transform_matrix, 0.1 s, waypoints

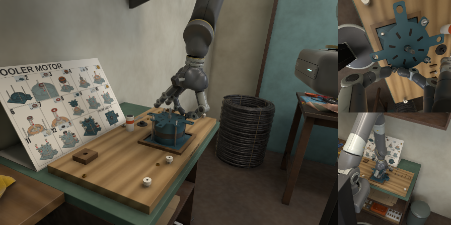R 464 -75 114, 8 -3 -100, 91 -41 8, 12, tips 0 -19 158, 30 116 165, 0 16 161, -30 115 165. Camera 305 635 379, 28 -90 -34, -95 -32 6
matrix: 0.411 0.908 0.077 0.464 0.912 -0.410 -0.033 -0.075 0.002 0.084 -0.996 0.114; gripper: 0.012; thumb: 0.000 -0.019 0.158; index: 0.030 0.116 0.165; middle: 0.000 0.016 0.161; ring: -0.030 0.115 0.165

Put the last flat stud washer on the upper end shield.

matrix: 0.418 0.905 0.076 0.464 0.909 -0.416 -0.037 -0.075 -0.002 0.085 -0.996 0.120; gripper: 0.013; index: 0.030 0.123 0.158; middle: 0.000 0.017 0.160; ring: -0.030 0.123 0.158
